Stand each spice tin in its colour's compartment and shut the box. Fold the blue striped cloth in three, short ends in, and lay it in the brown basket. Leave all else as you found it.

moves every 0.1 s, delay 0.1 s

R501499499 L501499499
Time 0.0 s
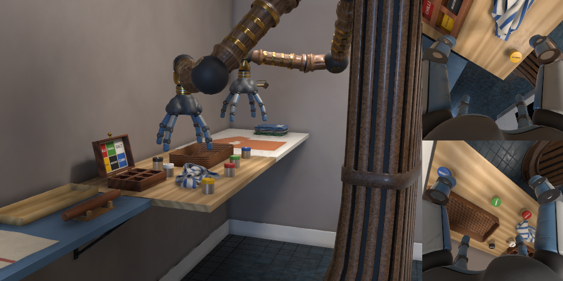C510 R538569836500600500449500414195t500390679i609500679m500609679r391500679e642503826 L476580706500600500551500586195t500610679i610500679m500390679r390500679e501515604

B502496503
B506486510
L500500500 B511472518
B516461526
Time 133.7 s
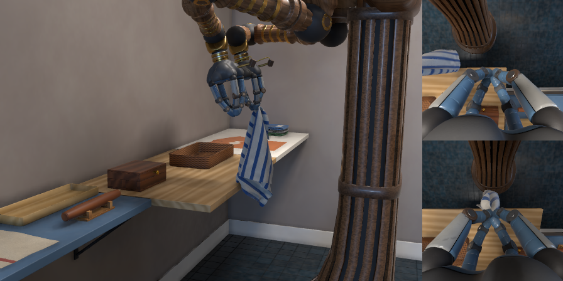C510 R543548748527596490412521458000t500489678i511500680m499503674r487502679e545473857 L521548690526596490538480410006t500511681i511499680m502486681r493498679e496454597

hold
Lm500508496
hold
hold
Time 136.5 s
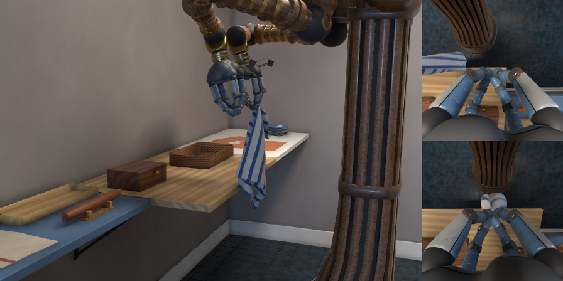C510 R543548748527596490412521458000t500489678i511500680m499503674r487502679e545473857 L521548690526596490538480410007t500512679i511499679m503485680r493497677e496454597

Lt500500499i497499500m500501500r497500502
Lt500499500m500502500r498500502
hold
Lt500498499m501504499
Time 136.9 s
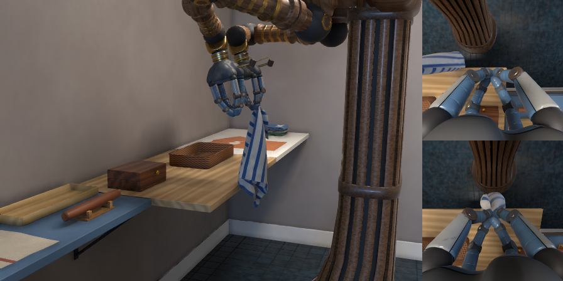C510 R543548748527596490412521458000t500489678i511500680m499503674r487502679e545473857 L521548690526596490538480410010t500513680i510499680m503484681r491497679e496454597

Lt500497499m501505499
hold
Lm501506498
Lt500500498i494499497m501505496r502500498
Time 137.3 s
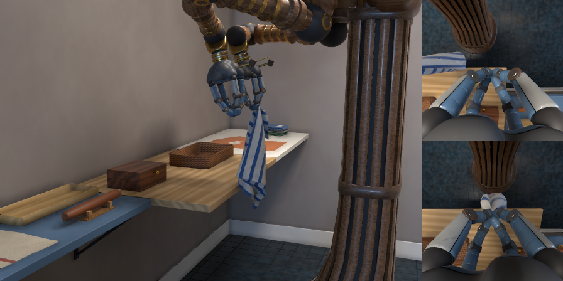C510 R543548748527596490412521458000t500489678i511500680m499503674r487502679e545473857 L521548690526596490538480410008t500512680i511499681m503485681r490497679e496454597

Lt500499497i493499496m501506495r503500497
hold
hold
hold
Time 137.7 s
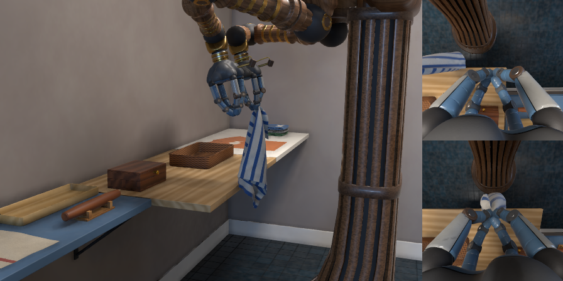C510 R543548748527596490412521458000t500489678i511500680m499503674r487502679e545473857 L521548690526596490538480410009t500514678i509500680m503485680r491498678e496454597

Li494499497
hold
hold
Lm500505497
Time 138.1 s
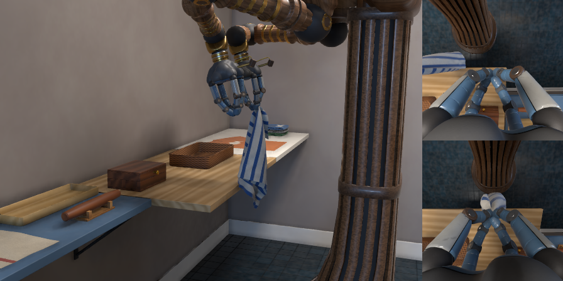C510 R543548748527596490412521458000t500489678i511500680m499503674r487502679e545473857 L521548690526596490538480410009t500514678i509500680m503485679r491498678e496454597

hold
Li495499497
hold
hold
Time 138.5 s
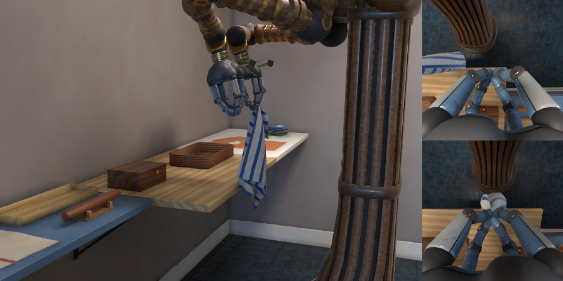C510 R543548748527596490412521458000t500489678i511500680m499503674r487502679e545473857 L521548690526596490538480410009t500514678i509500679m503485679r491498678e496454597

hold
hold
Lr502499499
Li495500497
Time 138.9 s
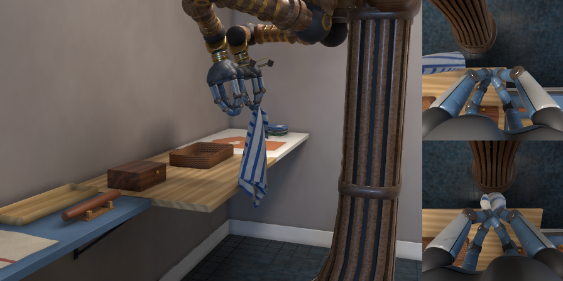C510 R543548748527596490412521458000t500489678i511500680m499503674r487502679e545473857 L521548690526596490538480410009t500514678i509500679m503485679r491498677e496454597

hold
hold
Lm500504498
hold
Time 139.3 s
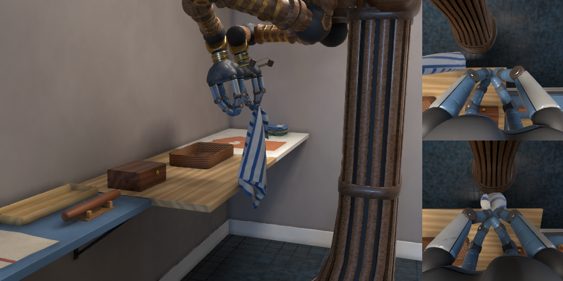C510 R543548748527596490412521458000t500489678i511500680m499503674r487502679e545473857 L521548690526596490538480410009t500514678i509500679m503485679r491498678e496454597

Li495499497
hold
hold
hold
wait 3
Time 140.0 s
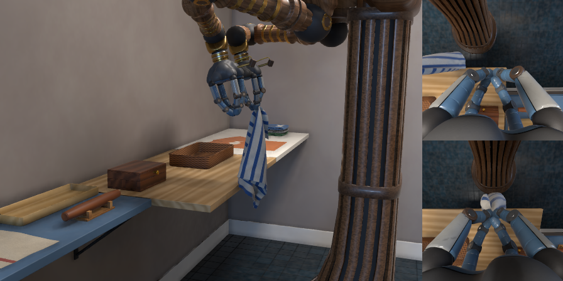C510 R543548748527596490412521458000t500489678i511500680m499503674r487502679e545473857 L521548690526596490538480410009t500514678i509500679m503485679r491498678e496454597

hold
hold
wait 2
R500489502499494501500 L498501506505500499500i496499498
R498478503498488502500 L495504511510501498500t500505500i503499499m500497499r495499500
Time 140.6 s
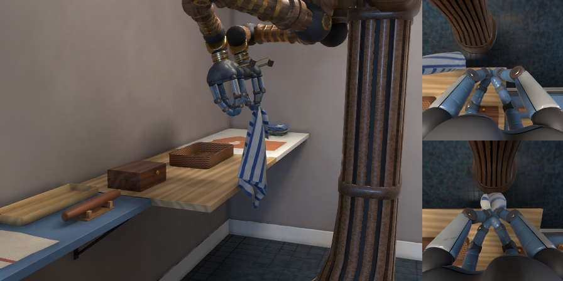C510 R543548748527596490412521458000t500489678i511500680m499503674r487502679e545473857 L521548690526596490538480410009t500514678i509500679m503485679r491498678e496454597

R496472502498485503500 L492506515513501496500t500516501i516499501m500486501r483499502
R496469502498483503500 L490507518516501495500t500521501i525499501m500478500r475499502
R495467503497482503500e500486499 L489508520518501496500t500516500i521500500r479501501
R495467504497482503500e501485500 L489508520518501496500i512500500m499490500
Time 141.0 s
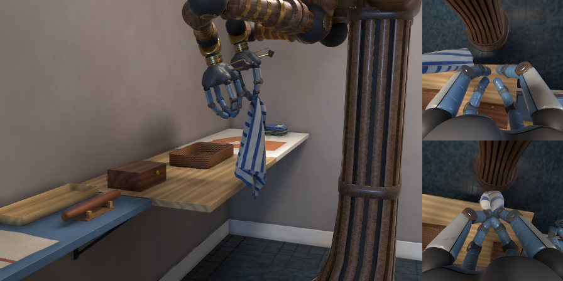C510 R541537749525597493422515439000t500489678i510500680m499503674r487501679e545468856 L518551697532594507536495407035t500528679i522499679m503474679r477497679e501466590

R495469505497482503500e501488500 L489508520518501496500t500501500m499498500r496502500
R493472505497482503500 L489508521518501496500i501500500m499501500
R489477506498482503500 L489508521518500496500m499501500
R485483508498482503500 L489509520518500496500t500499500m499501500e515544496
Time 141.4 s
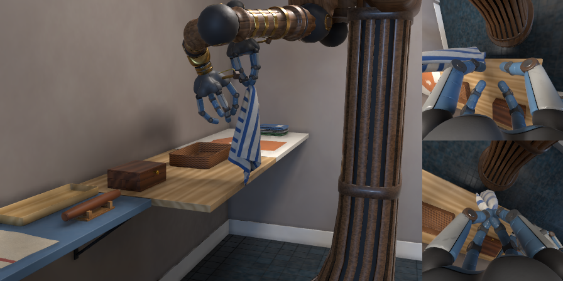C510 R538523751522597494441508420000t500489678i510499679m499502674r486501680e545463857 L512554706539587531534518408051t500535679i534499679m502465679r466498679e507484583

R481489509498482503500 L489509520518501495500t500499500m499501500r501501500
R478493510497482503500 L489509520518501495500m499501500
R476496511497482503500 L489509521518501496500t500499500i499500500
R475498512498482504500e501503502 L489509521518500496500m500501500
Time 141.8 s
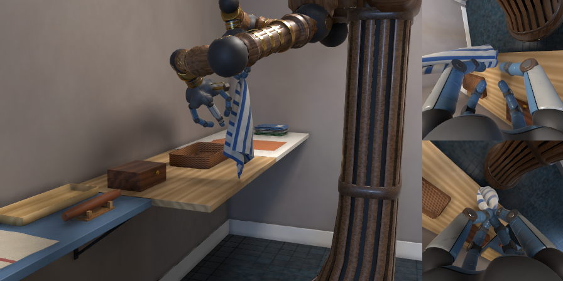C510 R529518755519598496465503406000t500489678i510499679m498502674r486501680e545464856 L507558716546572553535540415049t500534679i534499679m501466679r466499679e514504582

R474498512498482504500e504486503 L490509520517500496500t500499500m500501500
R474498512498482504500e504487503 L491508519516501496500
R475498512497483504500e503499503 L493506516513501497500
R476498512497483504500 L495504512509500498500
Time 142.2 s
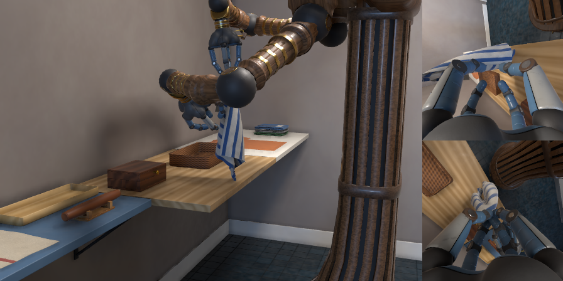C510 R517517760515599496492498400000t500489678i510499679m498502673r486501680e546462857 L502561725551552568537558427047t500533679i533499679m500467679r467500679e520524588

R480498510498486504500 L498502506504499499500
R486498507499490503500
R493499504500494502500
R499499501500498501500
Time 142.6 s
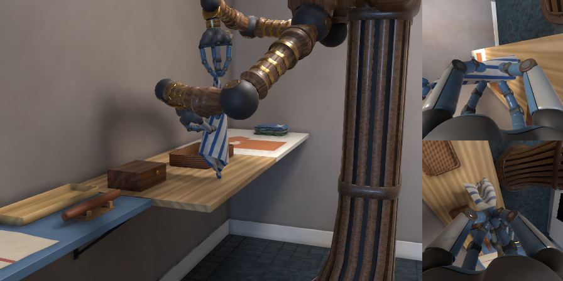C510 R507517764512599496514494401000t500489678i510499679m499502673r486501680e546465858 L500563728552545572539563433046t500533679i533499679m500467679r467500679e522530590

hold
hold
hold
hold
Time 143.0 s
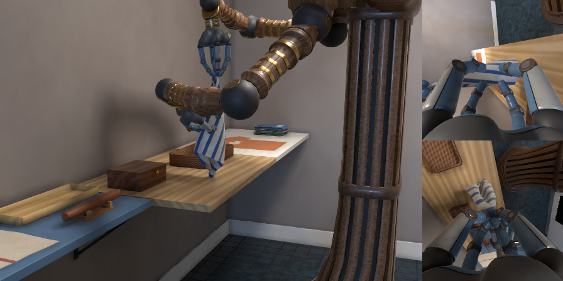C510 R506517764512599496516494401000t500489678i510499679m499502673r486501680e546465858 L500563728552546572539563433046t500533679i533499679m500467679r467500679e522530590

R502499501
hold
hold
hold
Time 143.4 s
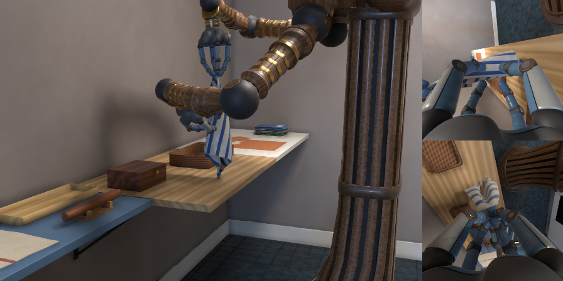C510 R506517764511599496516494401000t500489678i510499679m499502673r486501680e546465858 L500563728552546572539563433046t500533679i533499679m500467679r467500679e522530590

R502500501
hold
R502499501
hold
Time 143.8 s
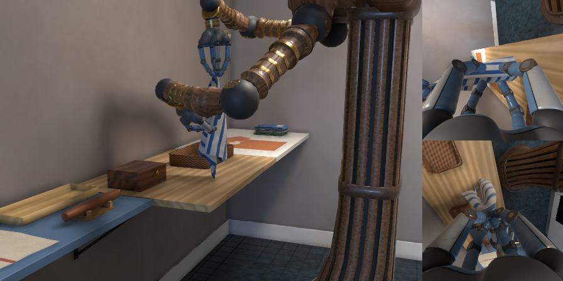C510 R506517764511599496516494401000t500489678i510499679m498502673r486501680e546465858 L500563728552546572539563433046t500533679i533499679m500467679r467500679e522530590

hold
hold
hold
hold
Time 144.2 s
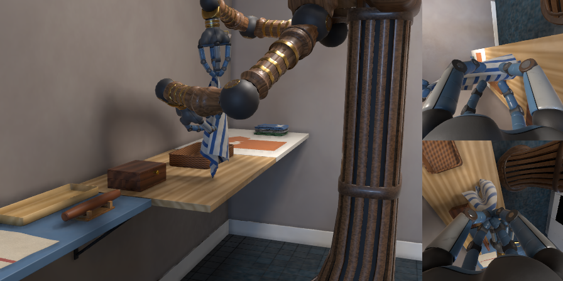C510 R506517764511599496516494401000t500489678i510499679m498502673r486501680e546465858 L500563728552546572539563433046t500533679i533499679m500467679r467500679e522530590

hold
hold
hold
hold
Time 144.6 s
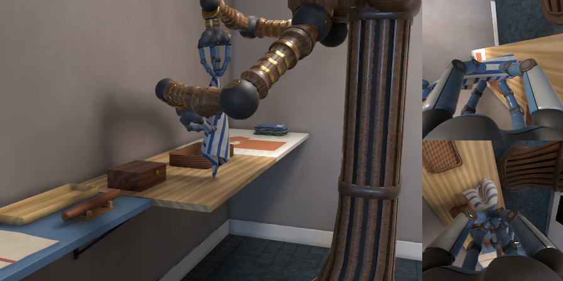C510 R506517764511599496516494401000t500489678i510499679m498502673r486501680e546465858 L500563728552546572539563433046t500533679i533499679m500467679r467500679e522530590

hold
hold
hold
hold
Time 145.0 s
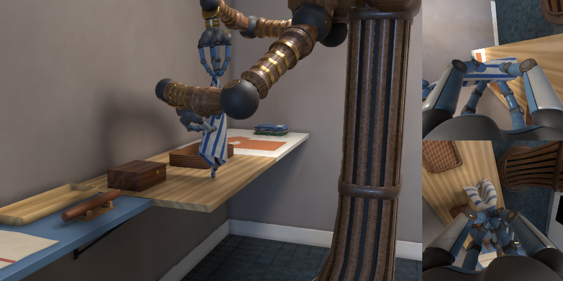C510 R506517764511599496516494401000t500489678i510499679m498502673r486501680e546465858 L500563728552546572539563433046t500533679i533499679m500467679r467500679e522530590

hold
hold
hold
hold
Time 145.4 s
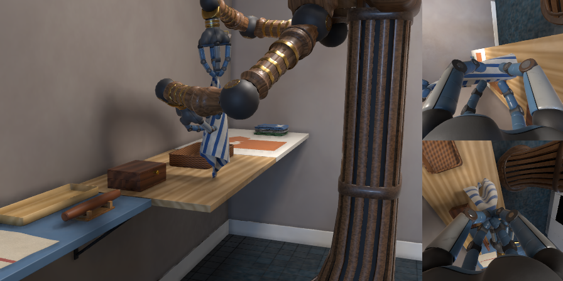C510 R506517764511599496516494401000t500489678i510499679m498502673r486501680e546465858 L500563728552546572539563433046t500533679i533499679m500467679r467500679e522530590

hold
hold
hold
hold
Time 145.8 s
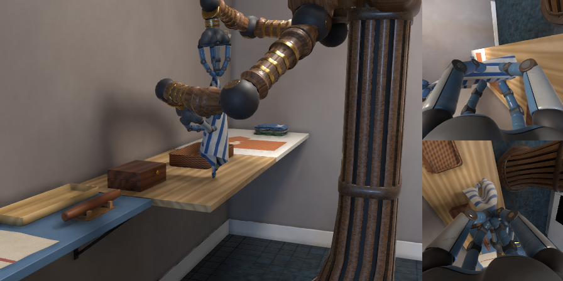C510 R506517764511599496516494401000t500489678i510499679m498502673r486501680e546465858 L500563728552546572539563433046t500533679i533499679m500467679r467500679e522530590

hold
hold
hold
hold
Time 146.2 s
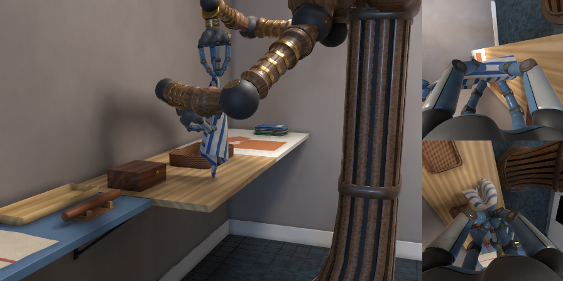C510 R506517764511599496516494401000t500489678i510499679m498502673r486501680e546465858 L500563728552546572539563433046t500533679i533499679m500467679r467500679e522530590

hold
hold
hold
hold
hold
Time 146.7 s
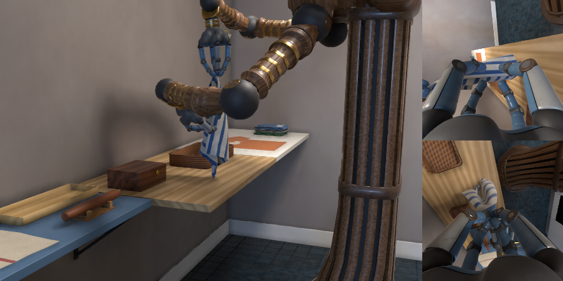C510 R506517764511599496516494401000t500489678i510499679m498502673r486501680e546465858 L500563728552546572539563433046t500533679i533499679m500467679r467500679e522530590

hold
hold
hold
hold
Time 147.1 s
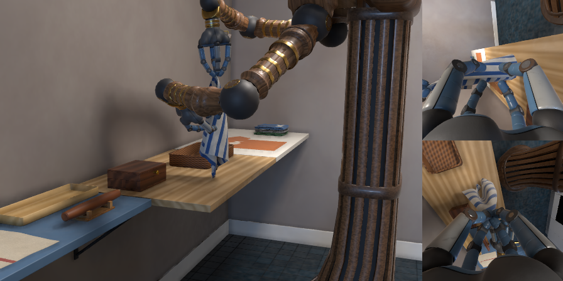C510 R506517764511599496516494401000t500489678i510499679m498502673r486501680e546465858 L500563728552546572539563433046t500533679i533499679m500467679r467500679e522530590

hold
hold
hold
hold
L496501505500505501500t500504500i504501500m500496500r496500500
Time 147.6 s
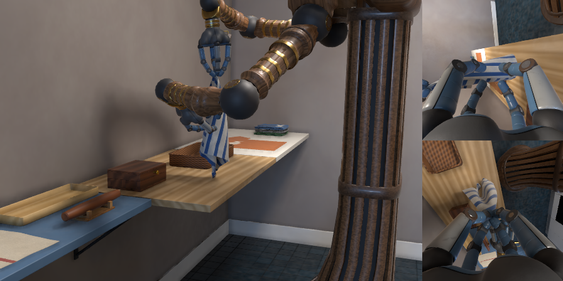C510 R506517764511599496516494401000t500489678i510499679m498502673r486501680e546465858 L500563728552546572539563433046t500533679i533499679m500467679r467500679e522530590

L491504509500510501500t500506500i506501500m500495500r495500500
L487508513499513501500e463493531
L484510515499515502500i503500500e458490538
L483510516499517503500
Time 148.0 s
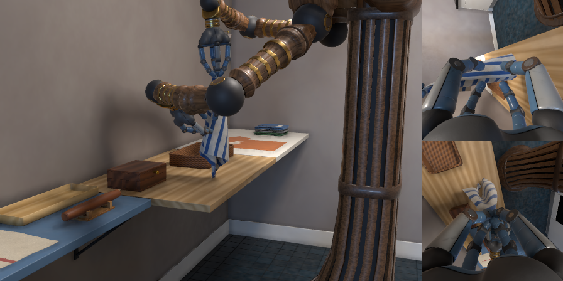C510 R506517764511599496516494401000t500489678i510499679m498502673r486501680e546465858 L496565732562547563527563427057t500538679i538500679m500462679r462500679e512529598

L483509516498517502500
L483509515498517502500
L484509516499517503500
L484510516499517503500e467485554
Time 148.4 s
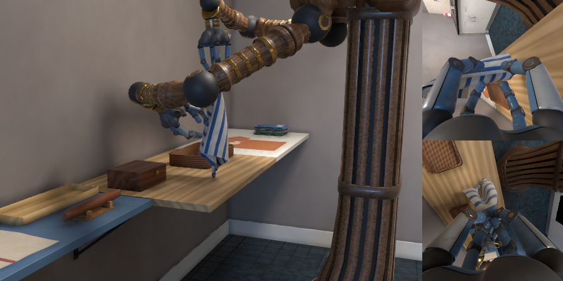C510 R506517764511599496516494401000t500489678i510499679m498502673r486501680e546465858 L487570737575549544505562422057t500539679i539500679m500462679r462500679e495525618

L484510516498517503500
L484509516498517503500
L486508515498516503500
L489506511499512502500
